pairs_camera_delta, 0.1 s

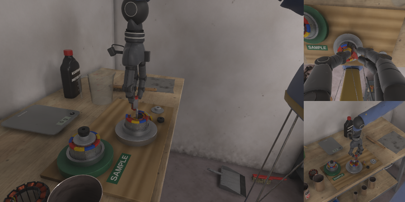R -63 -21 619, -6 90 44, 24 -41 88, 17, tips 0 -21 177, 15 15 177, -15 21 179. Camera 399, 7 -90 -43

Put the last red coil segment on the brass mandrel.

position x=-1 y=+1 z=+0 rotation rx=+0.1 ry=+0.2 rz=+0.3 grip=-15 thumb thumb_x=+0 thumb_y=+4 thumb_z=-1 index index_x=+0 index_y=-1 index_z=+0 middle middle_x=+0 middle_y=-6 middle_z=-2
